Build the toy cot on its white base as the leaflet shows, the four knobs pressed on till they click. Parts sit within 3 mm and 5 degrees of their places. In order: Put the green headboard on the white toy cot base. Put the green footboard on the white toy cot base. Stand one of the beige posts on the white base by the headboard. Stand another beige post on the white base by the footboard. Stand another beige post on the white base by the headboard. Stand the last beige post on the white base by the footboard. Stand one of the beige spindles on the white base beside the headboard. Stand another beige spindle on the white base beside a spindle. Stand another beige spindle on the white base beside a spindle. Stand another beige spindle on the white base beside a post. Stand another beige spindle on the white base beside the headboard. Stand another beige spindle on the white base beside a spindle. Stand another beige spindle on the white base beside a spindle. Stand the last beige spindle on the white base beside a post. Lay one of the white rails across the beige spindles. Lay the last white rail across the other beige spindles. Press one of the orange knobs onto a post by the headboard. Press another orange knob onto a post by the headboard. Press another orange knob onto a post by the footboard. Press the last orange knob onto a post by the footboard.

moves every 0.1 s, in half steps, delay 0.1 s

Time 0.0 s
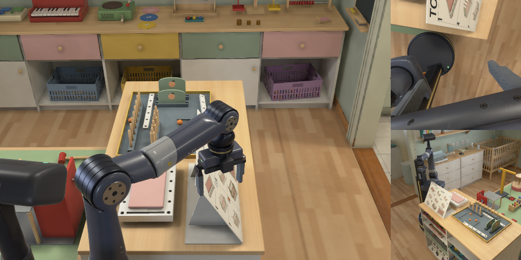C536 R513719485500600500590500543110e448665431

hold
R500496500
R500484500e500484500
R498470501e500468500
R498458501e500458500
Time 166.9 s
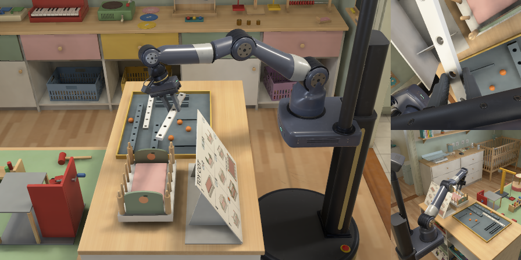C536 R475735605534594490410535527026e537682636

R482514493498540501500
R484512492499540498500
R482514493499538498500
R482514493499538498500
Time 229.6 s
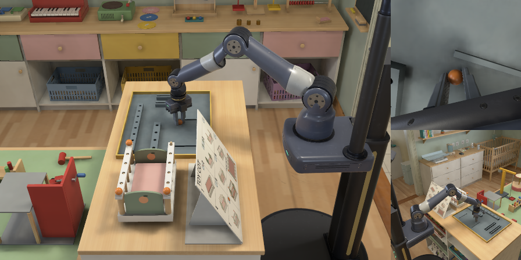C536 R475798677500600500582500557025e537686652

R500444460500504500500
R498444436500504500500
R498448418500504500500
R496450410500506500500
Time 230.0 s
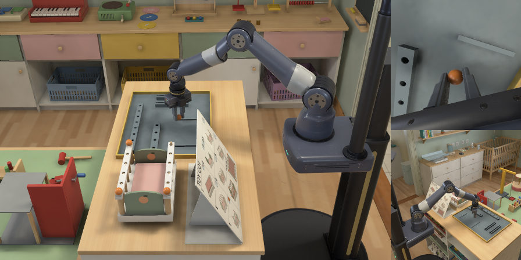C536 R475786670500600500584500555025e540678647

R495454408500506500500
R495454408500506500500
R496458407499506498500
R497460404499506498500
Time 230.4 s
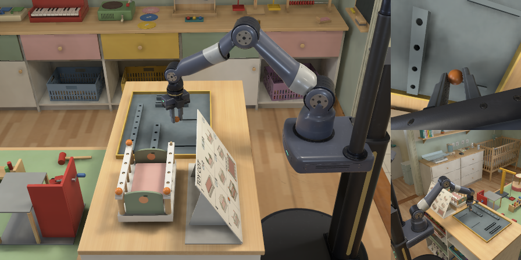C536 R474776650500600501586500551025e543670635

R495462405498506501500
R495462405498506501500
R496462402499506498500
R496464402499506498500
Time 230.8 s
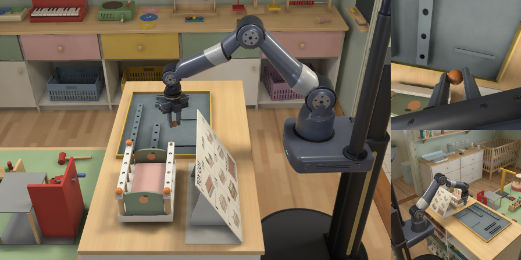C536 R472768629500600500588500547025e545665625

R496466402500506500500
R495472405498506501500
R496478410498506501500
R497490427500506500500
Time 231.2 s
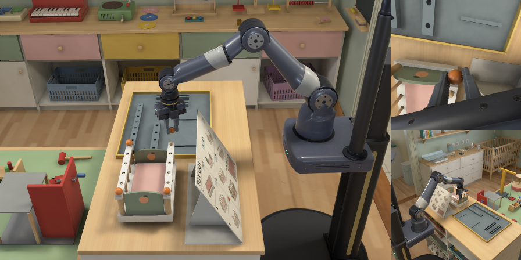C536 R471761608500600500590500543025e546664615

R499506456
R500512480
hold
R503500500498500501500
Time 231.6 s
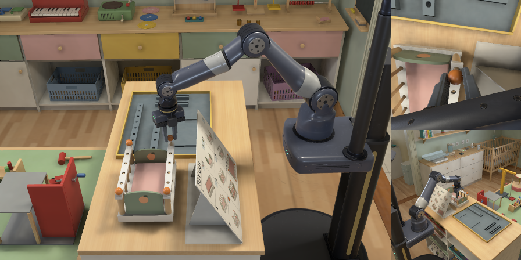C536 R470761596501600500591499540025e546666609

hold
hold
R504498502
R505502504
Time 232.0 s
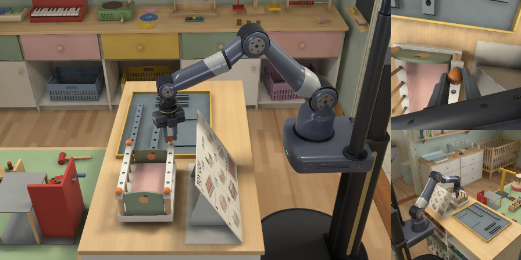C536 R470762596500600500591500540025e546666609

R505506504
R502508503
R501510502
R503510500
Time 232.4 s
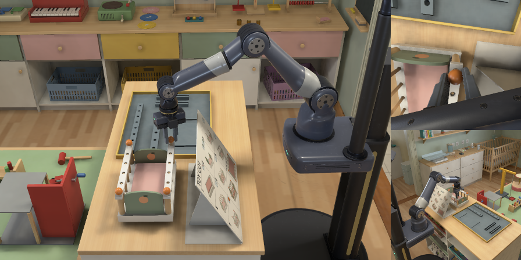C536 R471763597500600500591500540025e546666609

R503510500
R503508500
R501508502
R501508502
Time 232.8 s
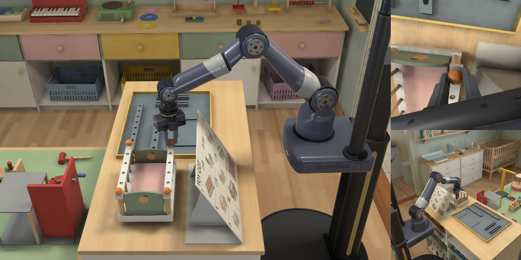C536 R471766596500600500591500540025e545667609

R504508502
R504510502
hold
R501506502
R501504502
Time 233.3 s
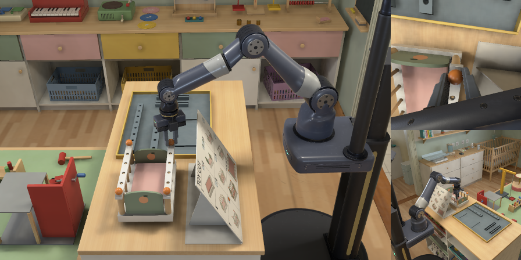C536 R471766597500600500591500540025e545667609

R504500502
hold
R501498502
hold
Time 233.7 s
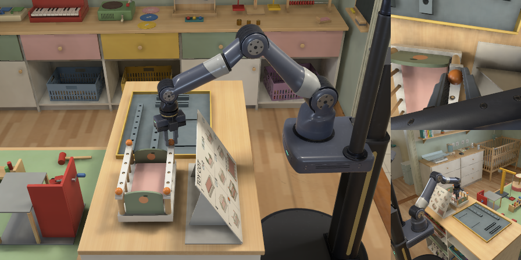C536 R471766597500600500591500540025e545667609

hold
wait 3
R502498503
hold
hold
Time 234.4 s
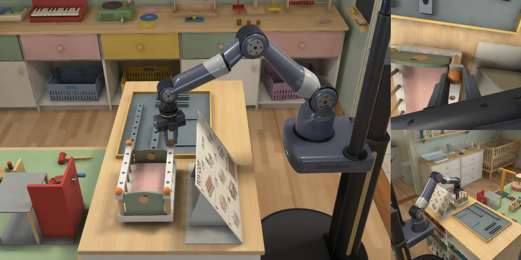C536 R471766597500600500591500540025e544667609

hold
R502498503500500500517
hold
hold
hold
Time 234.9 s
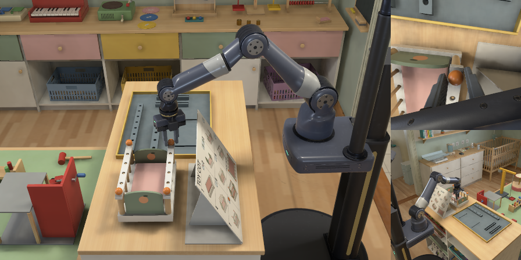C536 R471766597500600499591500540036e544667610

hold
hold
R503492500
R503478500
R502456503
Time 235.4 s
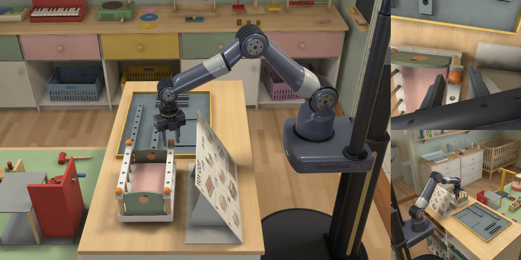C536 R471766597500600500591500540042e545667610

R500434507
R491420517
R480420533
R474422545
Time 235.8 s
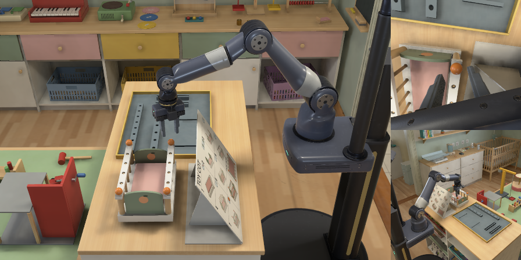C536 R470753598500600500591500541042e548663611

R471426548
R476440541
R485460529
R493476518
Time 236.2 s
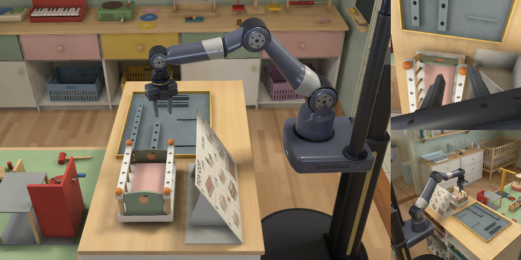C536 R464738607500600499591500541042e547663615

R498490507
R501498502
hold
hold
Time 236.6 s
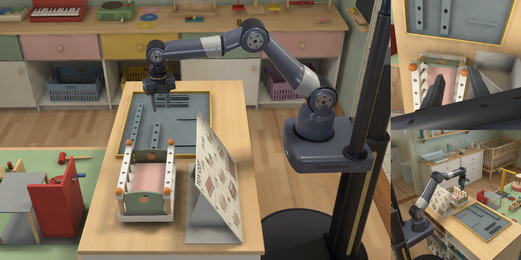C536 R462735610500600499591500541042e546664616

hold
hold
hold
hold
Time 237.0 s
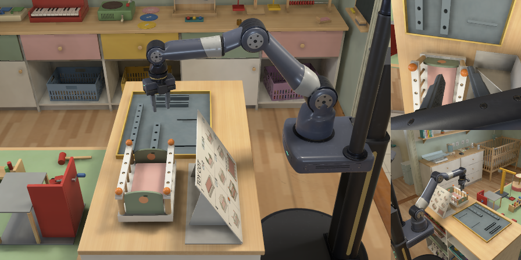C536 R462735610500600500591500541042e546664616

hold
hold
hold
hold
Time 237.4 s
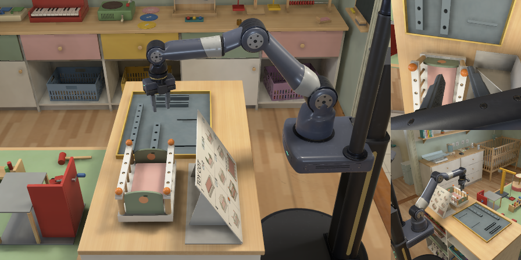C536 R462735610500600500591500541042e546664616

done
